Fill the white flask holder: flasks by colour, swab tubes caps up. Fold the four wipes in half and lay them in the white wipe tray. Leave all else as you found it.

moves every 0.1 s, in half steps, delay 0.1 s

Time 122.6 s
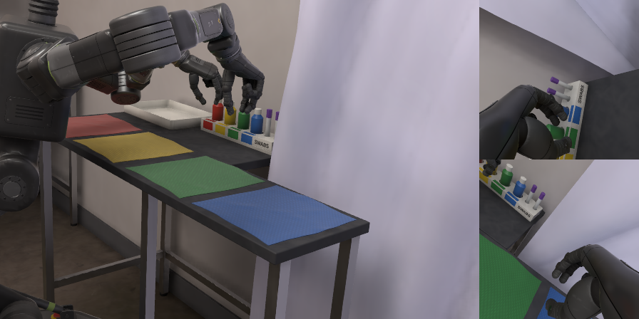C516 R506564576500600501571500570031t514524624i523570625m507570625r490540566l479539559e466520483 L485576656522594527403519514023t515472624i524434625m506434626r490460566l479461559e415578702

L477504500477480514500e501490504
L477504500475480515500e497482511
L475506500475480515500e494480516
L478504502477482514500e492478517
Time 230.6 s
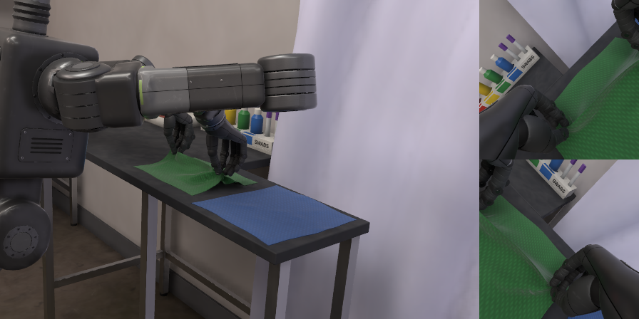C516 R498600570500600500560500580000t515542622i522555625m504555624r488551622l472553609e524534484 L468600606500600500413500451003t515458624i522445626m504435624r487445621l472444610e385563644

hold
hold
hold
Rr500499500
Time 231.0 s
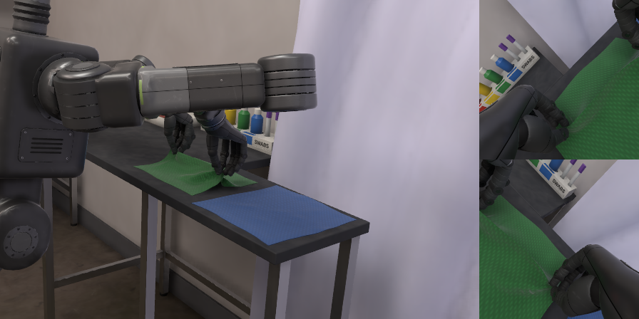C516 R498600570500600500560500580000t515542622i522554625m504555624r488551622l472553609e524534484 L468600606500600500413501451003t515458624i522445626m504435624r487445621l472444610e385563644

Ri499492497l500499500
hold
hold
hold
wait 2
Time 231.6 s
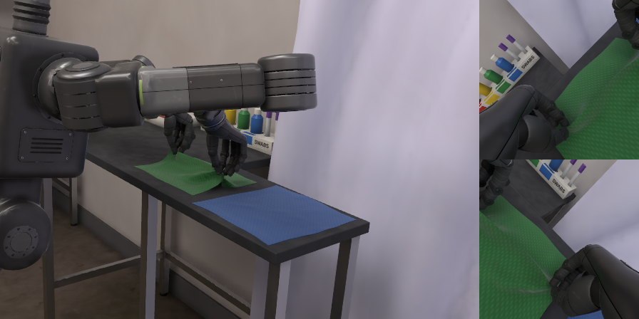C516 R498600570500600500560500580000t515543622i521554625m504554624r488550622l472552609e524534484 L468600606500600500413501451003t515458624i522445626m504435624r487445621l472444610e385563644

hold
hold
Rt502507498
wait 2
Rt502507498i499491497
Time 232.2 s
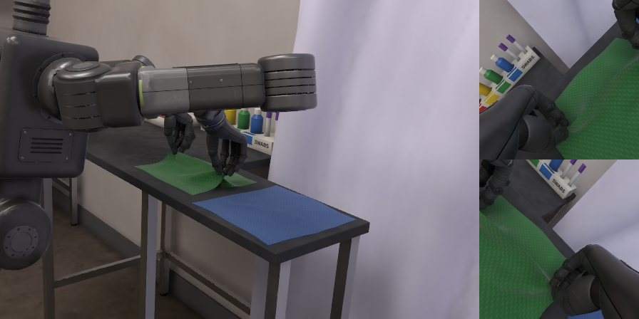C516 R498600570500600500560500580000t515544622i521554625m504554624r488550622l472552609e524534484 L468600606500600500413501451003t515458624i522445626m504435624r487445621l472444610e385563644

Rm500499500
hold
Rr500499500l500499500
Rt502506498
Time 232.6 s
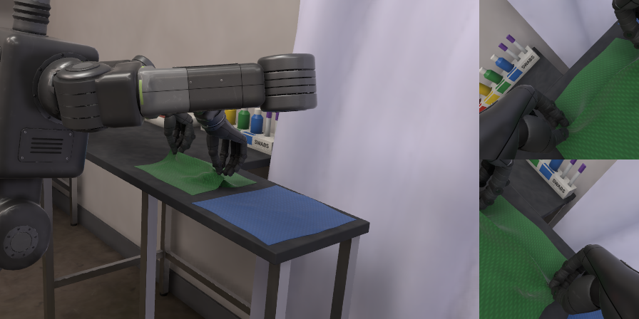C516 R498600570500600500560500580000t514545622i521552625m504554624r488550622l472552609e524534484 L468600606500600500413501451003t515458624i522445626m504435624r487445621l472444610e385563644

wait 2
R498496499i499493497m500499499 L498496499
R498492499 L498492499
R498486499 L498486499
R500482500m500499500 L498482499
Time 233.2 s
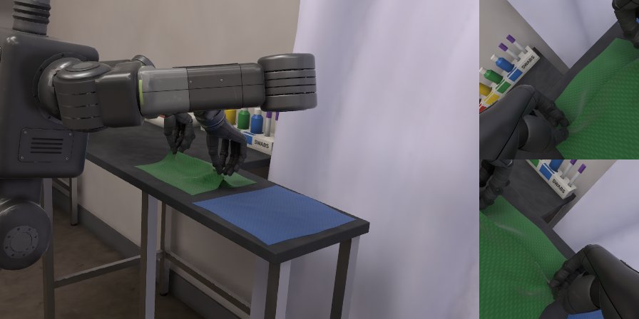C516 R498600569500600500560500580000t514545622i521552625m504554624r488549622l472551609e524534484 L468600606500600500413500451003t515458624i522445626m504435624r487445621l472444610e385562644

R500476500 L498476499
R500470500502500499500t501495503i500499501m500501502r500498500l501498500e498480492 L499472498
R498478499t501498502i500498500m500497501r500501500l501501500 L499480498
Ri500498500r500502500l500502500
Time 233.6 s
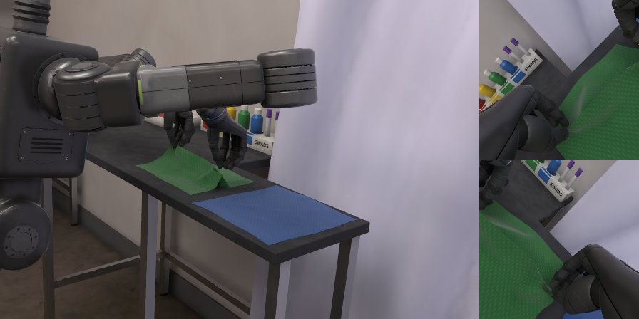C516 R498596570500600500560500580000t514544622i521552625m504554624r488549622l472551609e524531483 L468595606500600500413501451003t515458624i522445626m504435624r487445621l472444610e386560644

Rt502503499i500496498m500499499
Rt502508498i499494498m500499499
Rt502503499i500499499m500503500r499504501l499504501
Rt501489501i500512501m500511501r499515501l499513502
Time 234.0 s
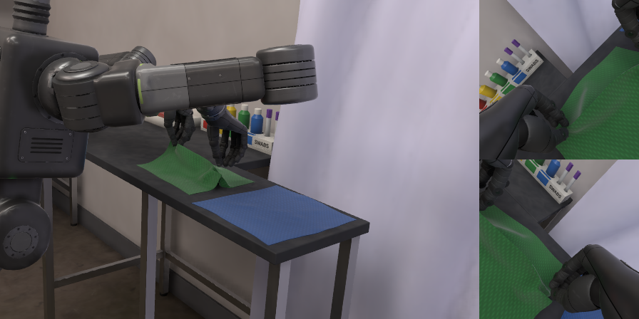C516 R498595570500600500560500580000t514543624i521551626m504553625r488551622l472553609e524530483 L468594606500600500413500451003t515458624i522445626m504435624r487445621l472444610e386560644

Rt502477501i501521500m500524502r500526501l500522501
Ri501524501m500518500r501519499l501521500
Rt500482500i500516499m500513499l501514499
Ri499508499m500506499r500505499l501508499
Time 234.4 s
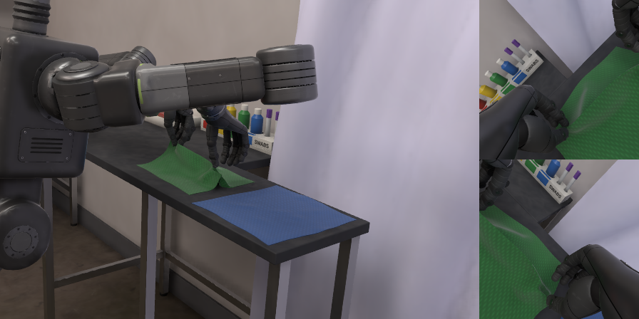C516 R498595570500600500560500580030t515526625i522570626m504572626r487573623l472572611e524530483 L468594606500600500413501451003t515458624i522445626m504435624r487445621l472444610e386560644

Rm500504500
hold
Rt500499500
hold
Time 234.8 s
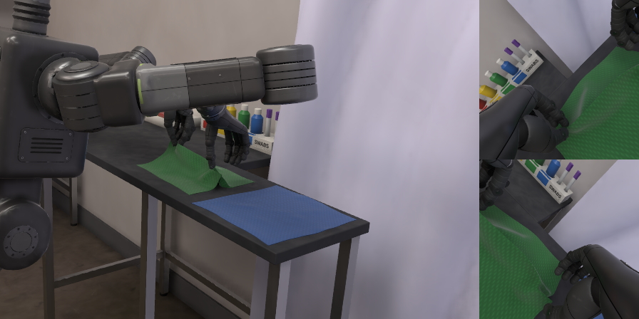C516 R498595570500600500560500580046t515517625i521577625m504577625r487577622l472580610e524530483 L468594606500600500413501451003t515458624i522445626m504435624r487445621l472444610e386560644

hold
R498500501
R497504503
R495506503
R493508506
R493510506
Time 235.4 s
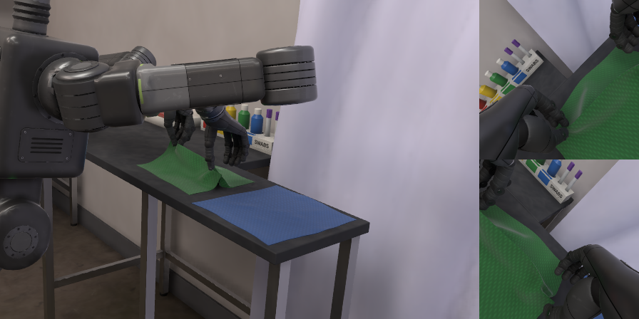C516 R497596570500600500560500580046t515517625i521577625m504577625r487577622l472580610e524531484 L468594606500600500413501451003t515458624i522445626m504435624r487445621l472444610e386560644

R493514506
R493514506
R495514505
R497514503
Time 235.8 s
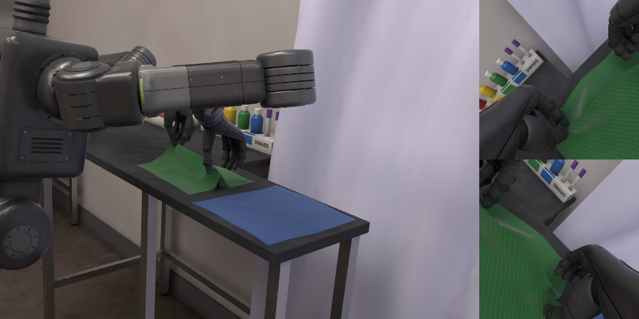C516 R496599572500600500560500580046t515517625i521577625m504577625r487577622l472580610e524533487 L468594606500600500413501451003t515458624i522445626m504435624r487445621l472444610e386560644

R496516501
R496516501
R498514501
R498512501
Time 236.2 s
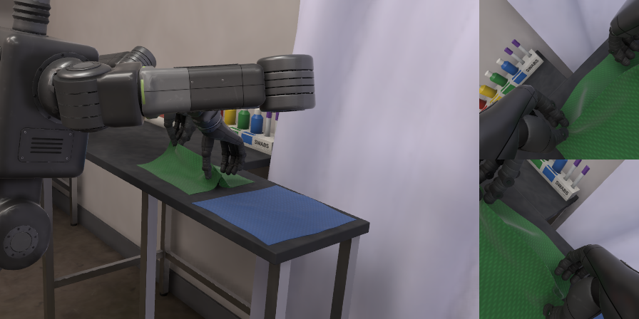C516 R496602572500600500560500580046t515517625i521577625m504577625r487577622l472580610e524535488 L468594606500600500413501451003t515458624i522445626m504435624r487445621l472444610e386560644

R498508499
R499504498
R499502498
hold
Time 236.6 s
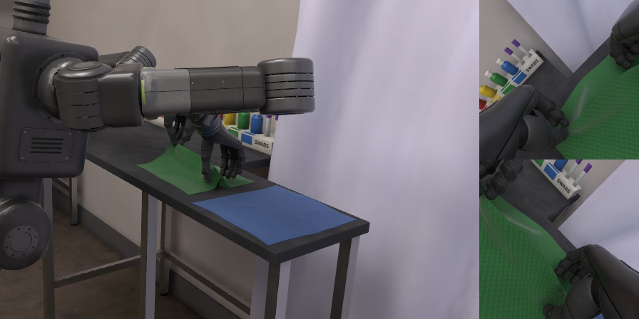C516 R496604572500600500560500580046t515517625i521577625m504577625r487577622l472580610e524536488 L468594606500600500413501451003t515458624i522445626m504435624r487445621l472444610e386560644

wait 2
Rt500504500i500496500m500496500r500496500l500498500
Rt500505500i500495500m500495500r500495500l500497500
Rt500505500m500495500r500495500
Rt500505500i500495500m500495500r500495500l500497500
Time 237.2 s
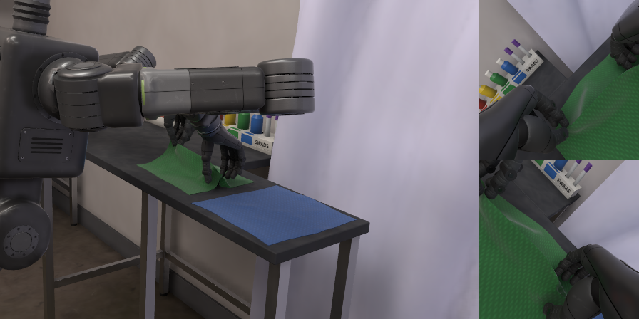C516 R496605572500600500560500580041t515519625i521575625m504574625r487575622l472579610e524536488 L468594606500600500413501451003t515458624i522445626m504435624r487445621l472444610e386560644

Rt500505500i500496500m500495500r500495500l500497500
Ri500496500m500495500r500495500
Rt500505500i500496500m500495500r500495500l500497500
Rt500505500i500496500m500495500r500495500l500496500
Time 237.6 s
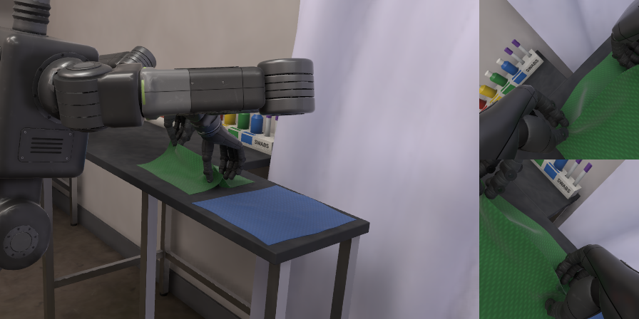C516 R496605572500600500560500580030t515525625i521569625m504569625r487569622l472575610e524536488 L468594606500600500413501451003t515458624i522445626m504435624r487445621l472444610e386560644

Rt500505500i500496500m500495500r500495500
Rt500505500i500496500m500495500r500495500l500496500
Rt500505500i500495500m500495500r500495500l500495500
Rt500505500i500495500m500495500r500495500l500495500
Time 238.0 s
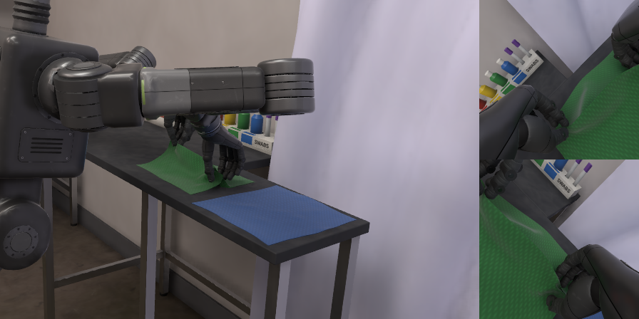C516 R496605572500600500560500580019t515530625i521565625m504563625r487563622l472571610e524536488 L468594606500600500413501451003t515458624i522445626m504435624r487445621l472444610e386560644

Rt500505500i500495500m500495500r500495500l500494500
Rt500505500i500495500m500494500r500495500l500494500
Rt500505500i500495500m500494500r500495500l500494500
Rt500505500i500495500m500494500r500494500l500493500
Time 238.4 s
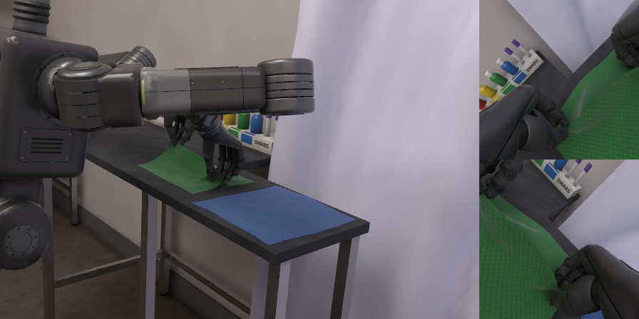C516 R496605572500600500560500580007t515536625i521559625m504556626r487557622l472564610e524536488 L468594606500600500413501451003t515458624i522445626m504435624r487445621l472444610e386560644

Rt500506500i500495500m500494500r500494500l500493500
Rt500507500i500494500m500494500r500494500l501493499
Rt500509499i500493499m500494499l501493499
Rt500504498i500492498l501494500
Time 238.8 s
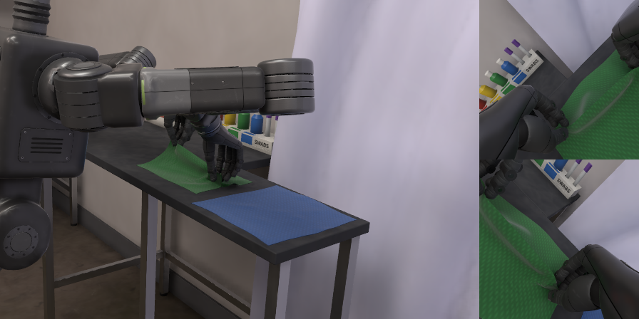C516 R496605572500600500560500580001t515537626i521555627m504552627r487550622l472556610e524536488 L468594606500600500413501451003t515458624i522445626m504435624r487445621l472444610e386560644

Rt500511497m501494497l500495500
Rt501519494i499489496m501492496
Rt502525493i499488496m501492496
hold
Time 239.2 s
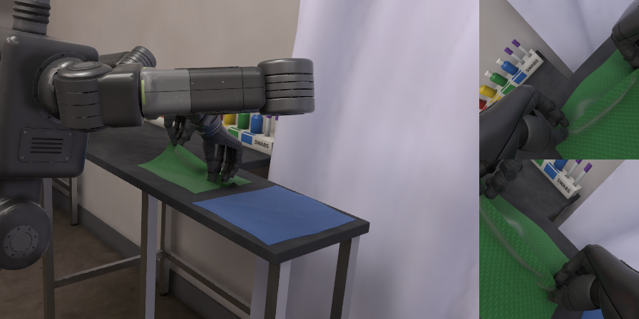C516 R496605572500600500560500580000t515537626i521553626m504551628r487547622l472549609e524536488 L468594606500600500413501451003t515458624i522445626m504435624r487445621l472444610e386560644

hold
Rt501524492
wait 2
R499496498
R499492498 L498496499
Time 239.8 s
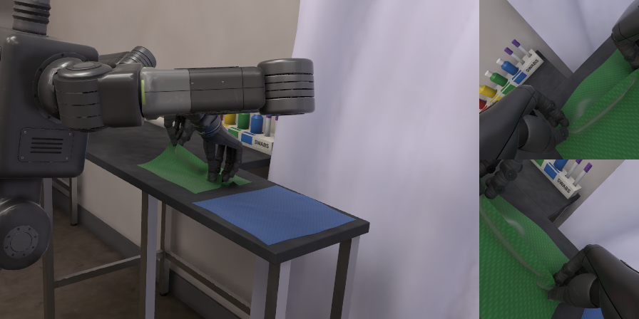C516 R496605572500600500560500580000t516538627i523553627m503552628r487547622l472549609e524536488 L468594606500600500413501451003t515458624i522445626m504435624r487445621l472444610e386560644

R498488499 L498494499
R498484499 L498492499
R499478498e498482499 L498490499500502500500
R499474498500498500500 L498488499
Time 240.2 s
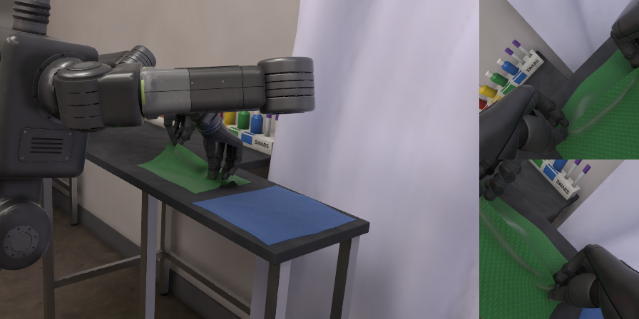C516 R496603572500600500560500580000t516538627i523553627m503552628r487547622l472549609e524536488 L468594606500600500413500451003t515458624i522445626m504435624r487445621l472444610e386560644

R499470498 L498484499
R499468498 L497482497
R499466498499500498500 L499478496502502499500
R499466498 L499474498
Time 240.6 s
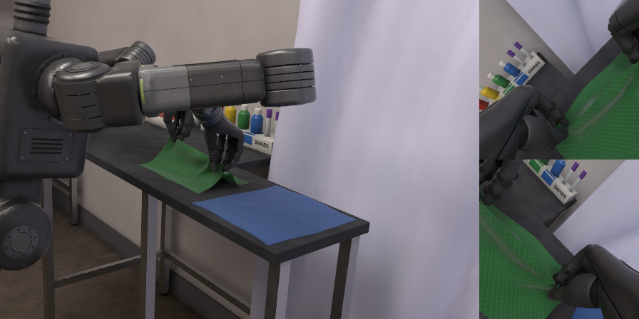C516 R496597572500600500559500580000t516538627i523553627m503552628r487547622l472549609e524532487 L468591606500600500412500452003t515458624i522445626m504435624r487445621l472444610e386559644

R498466501500498500500 L498470499
R500468500 L498472499
R499468498 L499472498500502500500
R499468498501500498500 L499470498
